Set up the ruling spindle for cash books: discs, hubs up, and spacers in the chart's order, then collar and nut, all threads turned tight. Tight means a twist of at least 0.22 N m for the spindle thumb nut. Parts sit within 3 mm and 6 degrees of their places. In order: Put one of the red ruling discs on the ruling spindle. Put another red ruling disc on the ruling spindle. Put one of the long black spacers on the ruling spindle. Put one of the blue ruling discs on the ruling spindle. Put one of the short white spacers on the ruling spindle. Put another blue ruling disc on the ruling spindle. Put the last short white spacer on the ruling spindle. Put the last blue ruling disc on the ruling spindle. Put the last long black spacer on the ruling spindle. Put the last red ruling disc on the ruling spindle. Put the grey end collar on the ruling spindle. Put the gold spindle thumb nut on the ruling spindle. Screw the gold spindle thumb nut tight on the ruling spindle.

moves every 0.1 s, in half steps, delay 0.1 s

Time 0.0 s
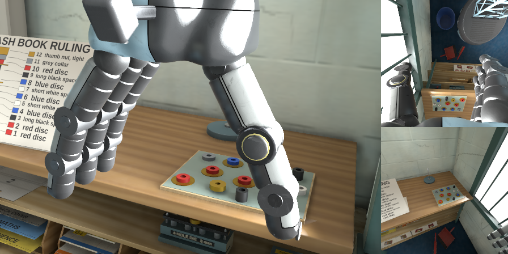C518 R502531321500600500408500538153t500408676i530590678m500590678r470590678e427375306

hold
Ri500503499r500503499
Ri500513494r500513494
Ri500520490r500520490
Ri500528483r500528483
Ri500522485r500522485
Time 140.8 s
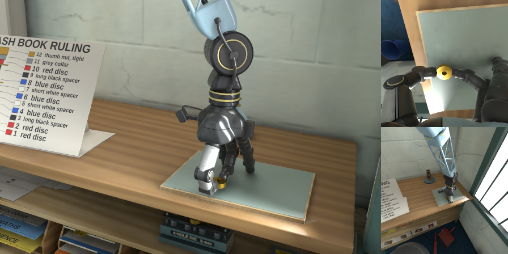C518 R522585430500600500547500588031t500471658i530610668m500525660r470611668e457420423

R511432564500512500500i500492505r500492505
R517434590500516500500i500492504r500492505
R517440600500518502500i500492504r500494503
R517444602500518502500
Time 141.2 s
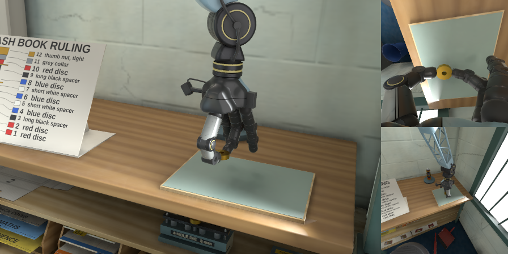C518 R524571444500600500555499583031t500471658i530600674m500525660r470600674e451411433

R519444600500518500500
R519444602500520500500t500505498i500498501r500498501
R517442602500520500500
R517446602500518500500
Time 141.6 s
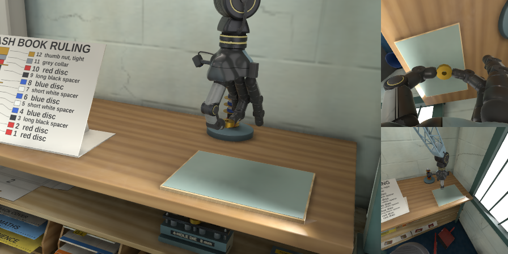C518 R528559465500600500566500575031t500471658i530595676m500525660r470597676e447409446

R517446600500518500500
R519446602500520500500
R518446604500520500500
R518450604500520500500
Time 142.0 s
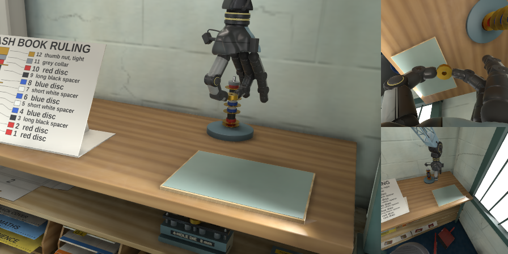C518 R531550482500600500575500567031t500471658i530595676m500525660r470596676e445408455

R517450604500518500500
R517450604500518500500
R517448602500518500500
R518452598502518500500
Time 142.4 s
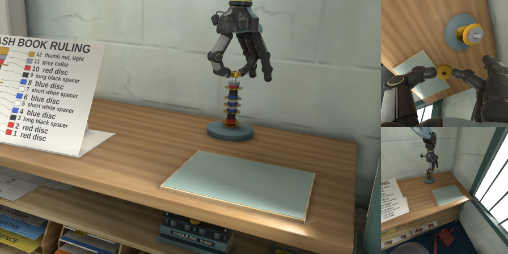C518 R534540503500600499583501556031t500471658i530595676m500525660r470596676e442411466

R517462594502516500500
R513484574500512498500
R508510549500508498500
R504522521
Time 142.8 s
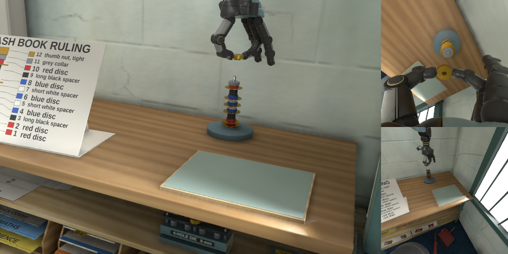C518 R538533523500600499589500545031t500471658i530595676m500525660r470596676e443418477

R503514507
hold
R498500500
hold
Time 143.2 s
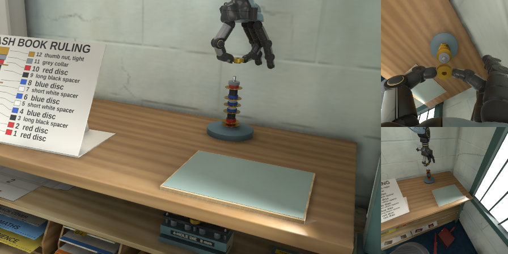C518 R538535525500600500590500545031t500471658i530595676m500525660r470596676e443419478

hold
hold
hold
R497514503
R496530507
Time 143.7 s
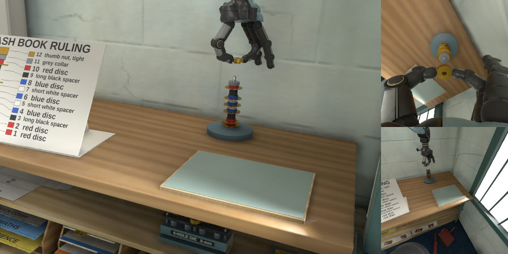C518 R538535525500600500589500545031t500471658i530595676m500525660r470596676e443419478

R494544511
R496542509
R497532505
R500520502
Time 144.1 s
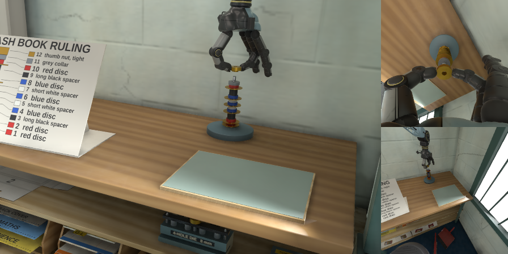C518 R537543526500600500589500545031t500471658i530595676m500525660r470596676e444423479

R500512500
R500510498
R500514498
R500514500
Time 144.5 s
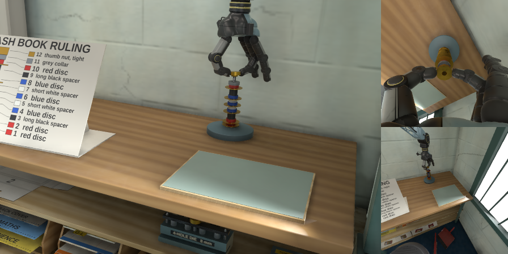C518 R537546527500600500589500545031t500472657i530595676m500525660r470596676e445424480

hold
hold
R500502502
hold
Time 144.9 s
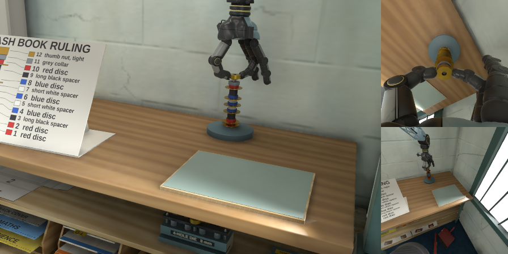C518 R537548526500600500589500545031t500472657i530595676m500525660r470596676e446425480

hold
R500502502500512500500
R500502502500526500500
R498502502500544500500
R498502502500562500500
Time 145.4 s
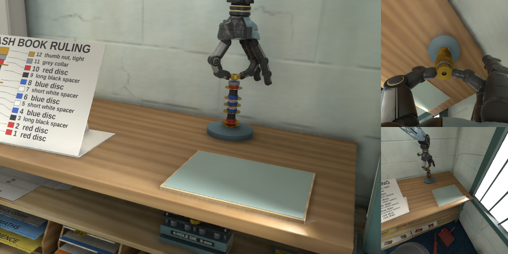C518 R537548526500600500596500529031t500472657i530595676m500525660r470596676e445425481

R498502502500580502500
R498502502500594502500
R498502502500600500500
R498500502500600500500
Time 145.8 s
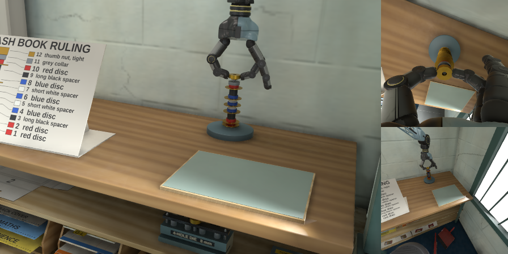C518 R537548526500600500597500477031t500472657i530595676m500525660r470596676e443426485

R497500503500598500500
R498502502500596500500
R497500503500596500500
R497500503500596500500
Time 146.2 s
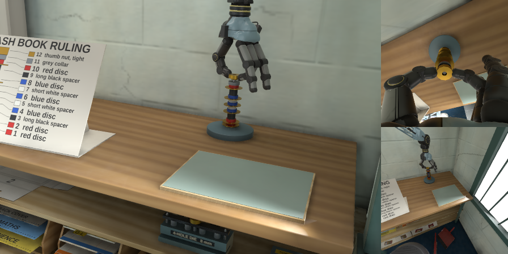C518 R537548526500600500561500420031t500472657i530595676m500526660r470596676e440427492

R497502503500596500500
R497502503500596500500
R497502503500598500500
R497500503500598500500
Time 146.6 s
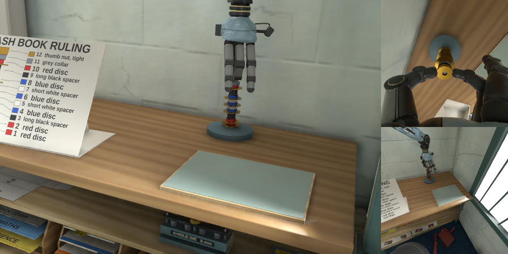C518 R537548526500600500497500400031t500472657i530595676m500526660r470596676e437429497

R497500503500596500500
R497502503500594500500
R497502503500570500500
R497500503500534500500
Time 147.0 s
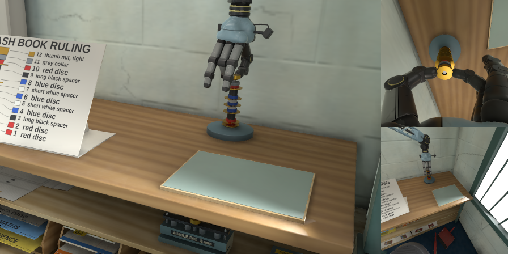C518 R537548526500600500436500423030t500472657i530595676m500526660r470596676e434432503

R497500503
hold
hold
R500500500500500500500
hold
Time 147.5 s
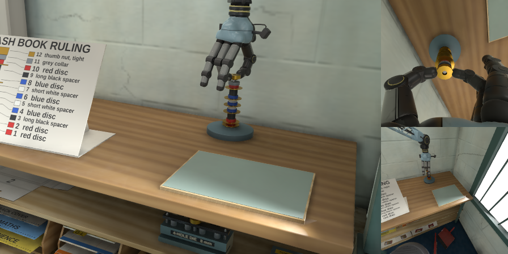C518 R537548526500600500430500429030t500472657i530595676m500526660r470596676e433433504

hold
hold
R500500500500500500500
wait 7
Rt500503499r500499500
R498500502500498500500t500501500m500496499
R497500503500494500500t500499500m500499500r500501500
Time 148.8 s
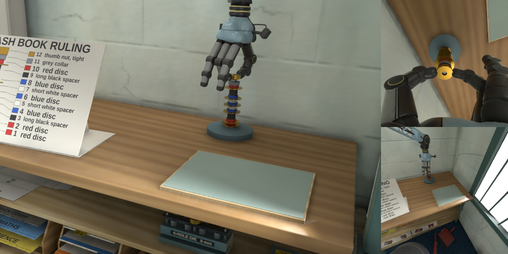C518 R537548526500600500430500429031t500472657i530595676m500526660r470595676e433433504

R497502503500486500500m500501500r500501500
R497502503500472500500
R500500502500446500500t500499500m500501500
R500500500500422500500t500498500m500501500
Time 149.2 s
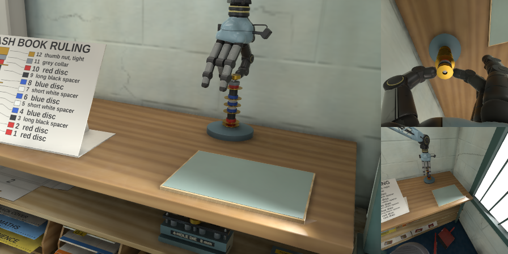C518 R537548527500600500440500420034t500471658i530595676m500527660r470596676e434433503

R502500498500408498500t500496500m500503500
R502500498500404498500t500497500m500503499
R500500498500404500500
R500498500500404500500m500501500
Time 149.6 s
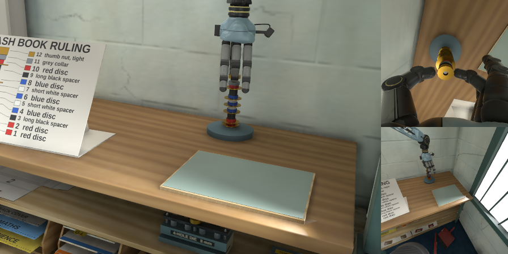C518 R537548527500600500509500400040t500468657i530595676m500531660r470596676e437429497

R500500500500402500500i500505497r500505497
R500500500500402500500t500499500i500516491r500515491
R500500498500402500500i500517491r500517490
R500500498500402500500i500516490r500516490
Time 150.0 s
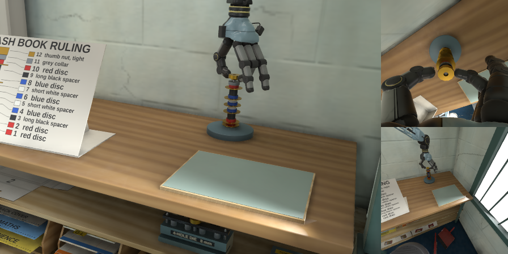C518 R537548527500600500564500423041t500468657i530605671m500531660r470605671e439428492

R500500498500400500500i500514490r500514489
R500500500500400500500i500512491r500511491
R500498498500402500500
R500500500500406500500r500504497
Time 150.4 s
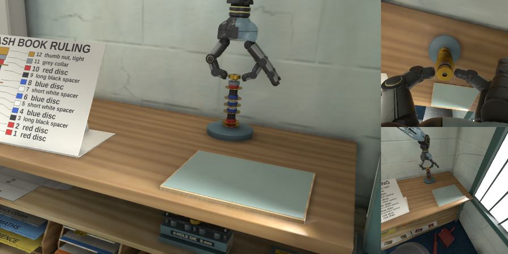C518 R537548527500600500599500483041t500467657i530623659m500531660r470622659e443426486

R500500498500420500500i500501499
R500500500500438500500t500502501m500498500r500501499
R500500500500464500500t500505501m500495500
hold
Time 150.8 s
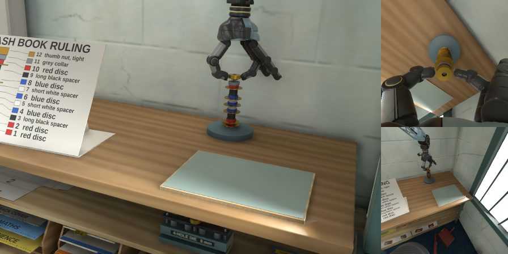C518 R537548526500600500594500535040t500468658i530623659m500531660r470624657e445425481

Rt500504500m500495500
R500500498500504500500t500499500m500499500
R500500498500506500500t500500499i500500499m500497499r500498502
R500500500500512500500t500503498i500497503m500494497r500493506
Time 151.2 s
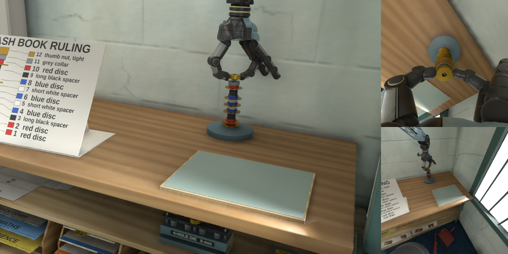C518 R537548526500600500593500536034t500470658i530623659m500527660r470625657e446425480

R500500500500536500500t500504497i500493506m500492496r500493506
R498500500500562500500t500502499i500492506m500496498r500492506
R498498500500584500500t500503499i500492506m500496499r500492506
R498498502500594500500i500494504m500495499r500492506
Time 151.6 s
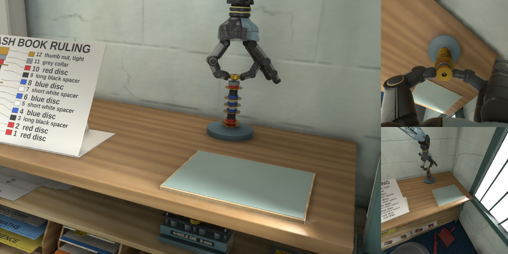C518 R537548526500600500600500507032t500471657i530614666m500526659r470616663e445426483

R498500500500600500500t500504499i500494504m500493498r500492505
R498500500500600500500i500494504r500492505
R498500502500600500500t500504499i500493504m500491497r500492505
R498500502500600500500r500492505
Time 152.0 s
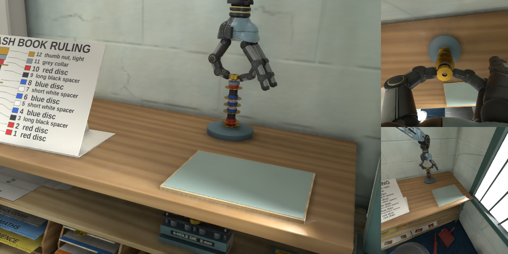C518 R537548526500600500575500434031t500472657i530606671m500526660r470606671e441427490

R498500502500598500500t500504499i500496502r500492505
R498500502500596500500i500496502r500494503
R498500502500596500500i500496502
R498500502500596498500i500496502
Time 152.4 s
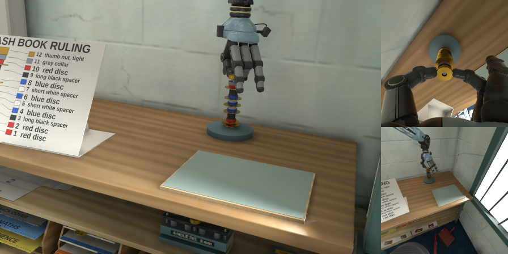C518 R537548526499600500516500401030t500473658i530601674m500526660r470597675e438430496

R498500502500594498500i500496501r500498501
R497500503500594500500
R497500503500596500500i500497501r500498501
R497500503500596500500
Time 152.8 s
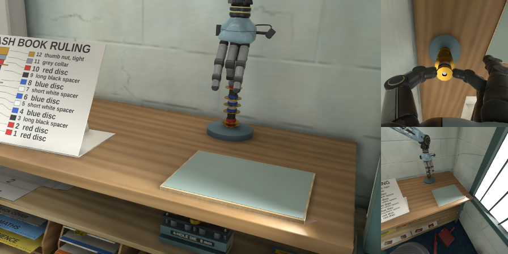C518 R537548526500600500451500413030t500472658i530596675m500526660r470596676e435432501

R497500503500572500500
R497500503500538500500
hold
hold
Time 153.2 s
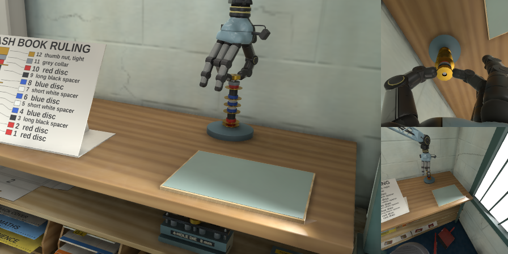C518 R537548526500600500424500435030t500472658i530595676m500526660r470595676e434434504

R500500500500500500500
hold
hold
hold
hold
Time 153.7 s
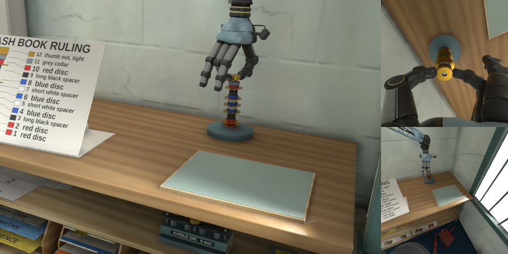C518 R537548526500600500424500435030t500472658i530595676m500526660r470595676e434434504

R500500500500500500500
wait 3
R497500503500498500500t500503499m500494498
R497500505500494500500t500501500m500498500
R497500505500486500500t500499500m500501500
R497500503500472500500
R498500502500444500500t500499500m500501500
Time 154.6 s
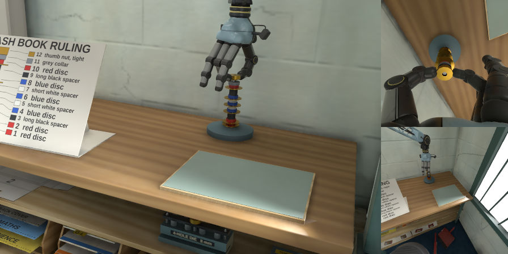C518 R537548526500600500427500432032t500472658i530595676m500527660r470595676e434433504

R500500500500420500500t500499500
R502498500500406498500t500496500m500503499
R502500500500404498500m500503499
R500500500500404500500m500503499
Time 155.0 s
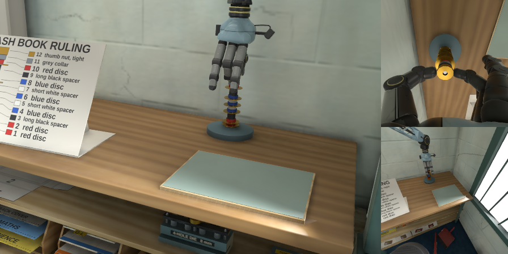C518 R537549526500600500468500405036t500470658i530595676m500529660r470595676e435431500

R500500498498404500500
R500498498500404500500i500504498m500500501r500504498
R498498500500404500500i500515492r500516491
R498500500500406500500i500520488r500522487
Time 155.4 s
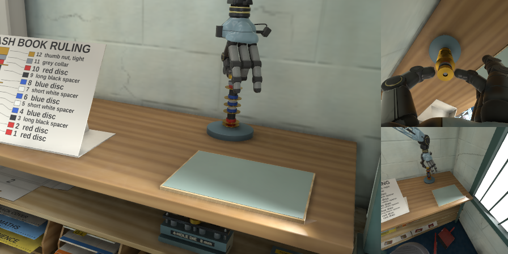C518 R537548526500600500543500410041t500467658i530597675m500532660r470597675e439428493

R500500500500406500500i500519488r500519487
R500500500500404500500i500515489r500513490
R500498498500402500500i500510493r500505496
R500500498500400500500i500506495r500509492
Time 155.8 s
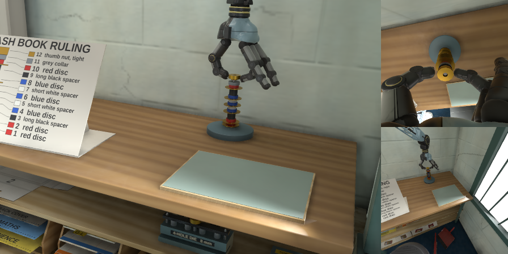C518 R537549526500600500586500449041t500467658i530618662m500531660r470617664e441427488

R500500498500400500500i500503497
R500500500500410500500r500505496
R498500500500426500500r500504496
R500500500500452500500t500504500m500496500r500502498
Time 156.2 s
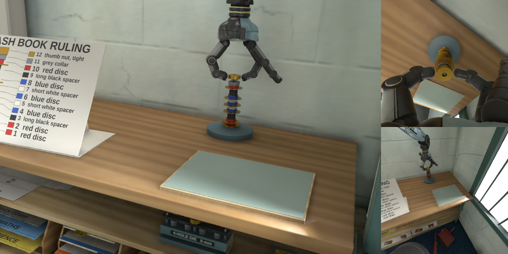C518 R537548526500600500599500515041t500467658i530624657m500531660r470622659e445425482

R500500500500476500500t500506500i500501500m500495500r500501499
Rm500495500
Rt500504500m500495500
R500500500500506500500t500500499i500498502m500497498r500499501
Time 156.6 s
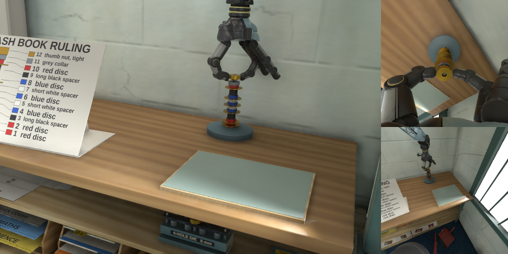C518 R537549526500600500593500538034t500471658i530625656m500527660r470625657e446425480

R500500500500508500500t500501498i500496504m500494497r500494505
R500500500500524500500t500503498i500492507m500491496r500493506
R500498500500550500500t500504498i500491507m500492497r500492506
R498498500500574500500t500505499i500491507m500491497r500492506
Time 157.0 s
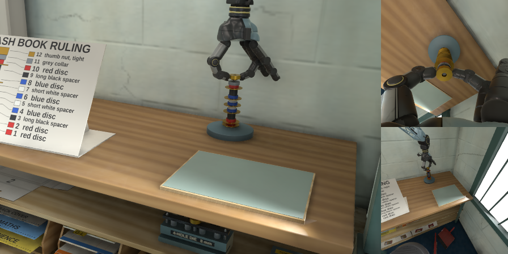C518 R537549526500600500595500531032t500471657i530621660m500526660r470620661e445425481

R498498500500590500500t500506498i500492506r500492506
R498498500502598500500i500492505r500492505
R498500500502600500500t500505498i500492505r500492505
R498500500500600500500i500494504r500492505
